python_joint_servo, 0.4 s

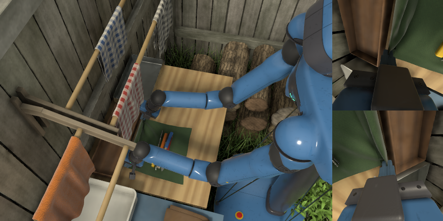R joints -17 32 69 -8 -76 -73, 691 -54 54, 42 0 -91, 91 0 42, 3. L joints -1 26 78 0 -78 -89, 684 210 52, 43 0 -90, -90 0 -43, 3. Torso joints 662. Base. Camera 289 687 1423, 19 -50 -85, -96 -28 -5
right.servo_j([-0.304, 0.552, 1.198, -0.132, -1.334, -1.267])
right.gripper.move(0.003)
left.servo_j([-0.012, 0.450, 1.359, -0.006, -1.368, -1.556])
left.gripper.move(0.003)
torso.move(0.662)
base.move(0.000, 0.000, 0.000)

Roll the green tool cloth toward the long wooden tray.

right.servo_j([-0.303, 0.555, 1.194, -0.131, -1.333, -1.267])
right.gripper.move(0.028)
left.servo_j([-0.012, 0.453, 1.353, -0.006, -1.366, -1.556])
left.gripper.move(0.028)
